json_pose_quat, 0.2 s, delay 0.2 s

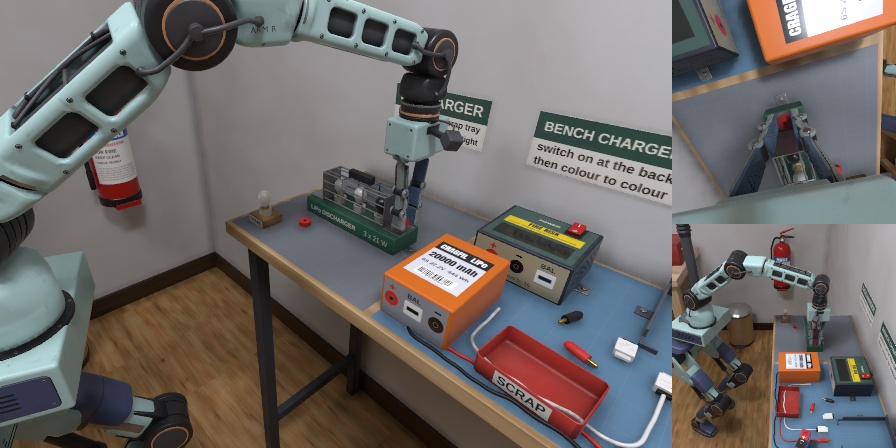R 648 12 69, -1 0 -100, -93 -37 1, 24. Base. Camera 270 -541 417, 34 80 -49, 92 -38 3
{"arm": {"position": [0.648, 0.012, 0.069], "rotation": [0.004, 0.829, -0.560, -0.003], "gripper": 0.024}, "base": [0.000, 0.000, 0.000]}

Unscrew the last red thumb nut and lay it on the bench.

{"arm": {"position": [0.648, 0.011, 0.072], "rotation": [0.003, 0.828, -0.560, 0.000], "gripper": 0.021}}
